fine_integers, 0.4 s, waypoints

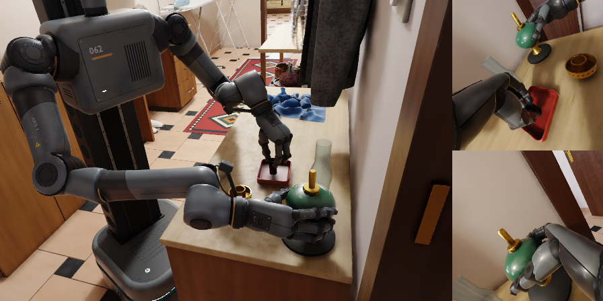R 719 26 97, 17 95 -26, 99 -16 3, 96, tips 17 -9 123, 29 103 124, 6 105 125, -17 99 121. L 521 180 50, 0 1 -100, -99 15 0, 18, tips 17 -26 124, 25 -63 125, 6 -60 125, -14 -43 56. Base. Camera 967 -439 549, -61 60 -52, 73 68 -8
71880,2609,9720,-15319,-13250,-11975,9600,1687,-928,12287,2879,10341,12423,560,10520,12506,-1729,9931,12114,52122,18040,5041,-20437,23776,86,1819,1658,-2641,12356,2491,-6257,12475,560,-5963,12480,-1356,-4281,5617,0,0,0

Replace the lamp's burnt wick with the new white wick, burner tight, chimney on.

71947,2576,9519,-15388,-13122,-11847,8191,1992,1558,12656,3178,9086,12739,60,9123,12606,-1736,9909,12118,51178,17206,9109,-20436,23774,79,5168,1656,-1022,12360,2625,-8017,12480,560,-8068,12480,-1351,-4142,6211,-1,1,-4
